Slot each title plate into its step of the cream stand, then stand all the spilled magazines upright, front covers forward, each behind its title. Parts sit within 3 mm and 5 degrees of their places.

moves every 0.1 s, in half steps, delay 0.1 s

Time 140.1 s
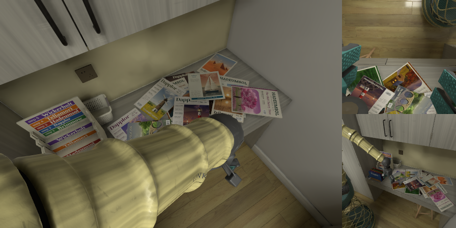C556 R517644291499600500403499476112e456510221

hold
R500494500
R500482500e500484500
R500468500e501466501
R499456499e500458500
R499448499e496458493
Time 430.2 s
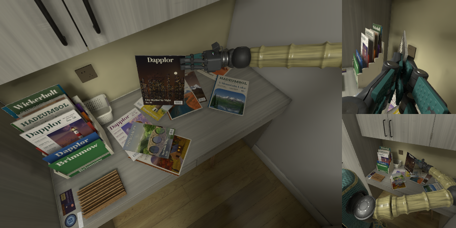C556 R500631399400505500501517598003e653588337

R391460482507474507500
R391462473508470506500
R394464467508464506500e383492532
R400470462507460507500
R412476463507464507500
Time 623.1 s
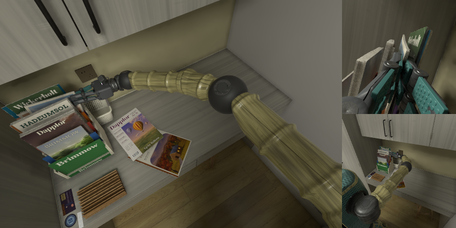C556 R389645369415487449448504585003e533612337

R500510500
R500498500
hold
hold
hold
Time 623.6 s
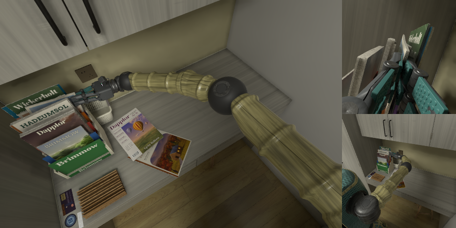C556 R389646369415487449448504585003e533613337

hold
hold
R500500500500500500514
hold
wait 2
R501500501
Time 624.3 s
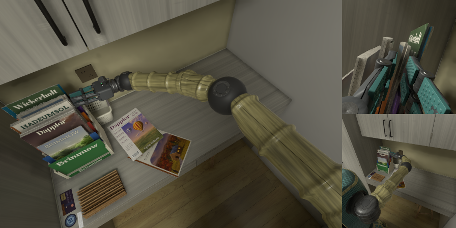C556 R389646369415487449448504585018e533613337

R514500508503500497500
R530500518506500492537
R547498527508500486500
R558502533510500482500
R558500535511500480500
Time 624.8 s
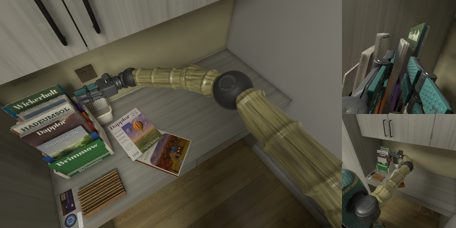C556 R395646373414494449449504586031e538608340

R554502534510500482500
R540500525508498486500
R528500517507498490500
R514500508
hold
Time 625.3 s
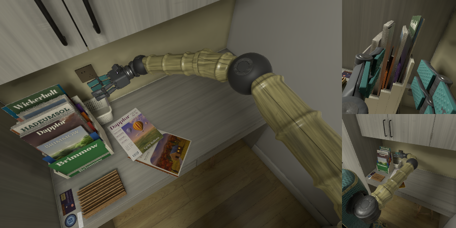C556 R407646380415510449449504586055e547597344

hold
hold
R493508496492504497460
R486518492483508494460
R477528489475510492460
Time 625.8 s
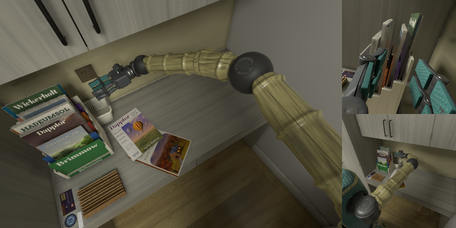C556 R407648380414510450451508587038e547597344

R473534487467512490474
R473542484462516487500
R476548482459518484500
R483550483458520483500
R490554482458520480500
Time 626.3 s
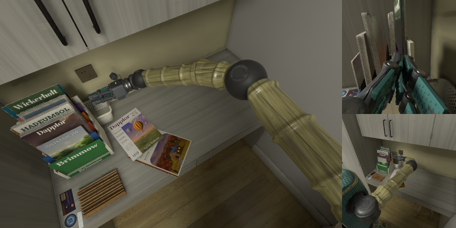C556 R400659377409505459465543584000e545603343

R501558482458520477500
R513560484460518475500
R527564484463518475500
R534566483463518472500
R548570483465516467500
